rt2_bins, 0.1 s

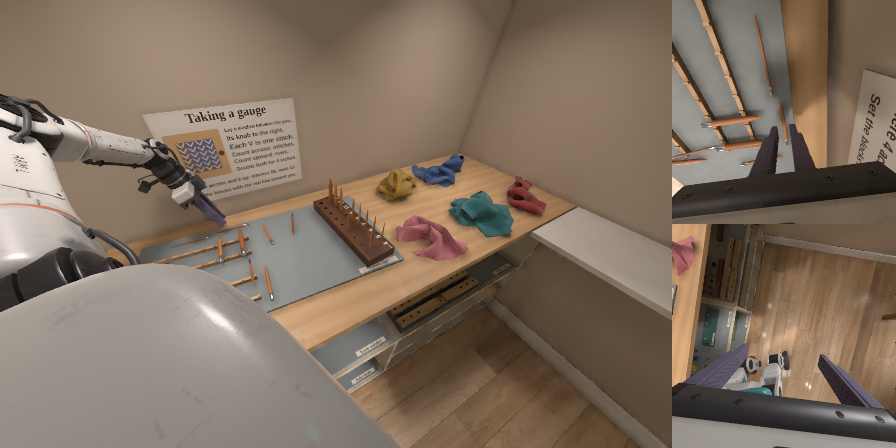R 274 -280 331, 15 3 -99, -29 -95 -8, 128. L 296 727 63, 31 -14 -94, 40 92 0, 21. Base. Head 42 41. Camera 132 57 544, 56 51 -66, 67 -74 0

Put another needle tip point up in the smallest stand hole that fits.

0 128 128 128 128 128 128 0 131 127 120 128 128 128 214 128 128 128 128 128
